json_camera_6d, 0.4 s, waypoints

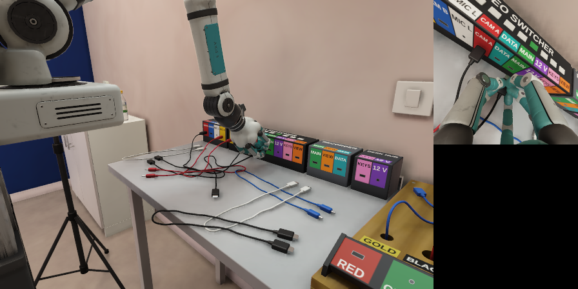R 150 13 902, 57 51 65, 45 46 -76, 12, tips 0 -12 143, 11 -4 143, 5 8 142, -7 19 145, -17 -12 145. Base. Camera 350, -3 -96 -29
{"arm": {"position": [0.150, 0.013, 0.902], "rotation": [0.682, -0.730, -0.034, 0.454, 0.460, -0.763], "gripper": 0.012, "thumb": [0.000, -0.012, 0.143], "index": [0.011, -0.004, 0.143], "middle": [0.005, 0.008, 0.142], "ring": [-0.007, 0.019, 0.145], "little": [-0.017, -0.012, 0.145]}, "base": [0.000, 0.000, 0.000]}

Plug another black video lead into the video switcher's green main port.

{"arm": {"position": [0.156, 0.015, 0.909], "rotation": [0.682, -0.730, -0.035, 0.455, 0.461, -0.762], "gripper": 0.016, "thumb": [0.000, -0.016, 0.145], "index": [0.015, -0.005, 0.145], "middle": [0.008, 0.011, 0.145], "ring": [-0.011, 0.015, 0.145], "little": [-0.018, -0.006, 0.145]}, "base": [0.000, 0.000, 0.000]}
